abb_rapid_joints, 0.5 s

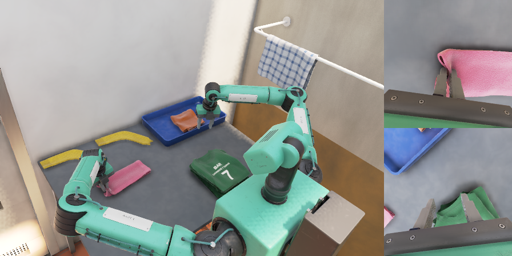R joints 112 48 -106 99 -80 85 -101, 616 -271 186, 9 0 -100, -50 -87 -5, 50. L joints 99 38 -115 79 -71 66 -144, 691 252 19, 0 -17 -99, 3 -98 17, 6. Torso joints 537. Base. Camera -193 639 1100, 56 -57 -61, -66 -75 9
T_ROB_R: MoveAbsJ [112.2,48.2,-105.7,99.0,-79.7,85.3,-101.1], vmax, fine, tool0;
T_ROB_R: g_MoveTo 49.9;
T_ROB_L: MoveAbsJ [98.7,38.5,-115.5,78.7,-70.5,65.8,-144.2], vmax, fine, tool0;
T_ROB_L: g_MoveTo 6.2;
Set_torso [536.9];
Set_base [0.0,0.0,0.0];

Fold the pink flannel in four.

T_ROB_L: MoveAbsJ [100.3,37.8,-116.0,79.7,-71.7,66.8,-141.7], vmax, fine, tool0;
T_ROB_L: g_MoveTo 4.2;
Set_base [-0.2,0.2,0.0];
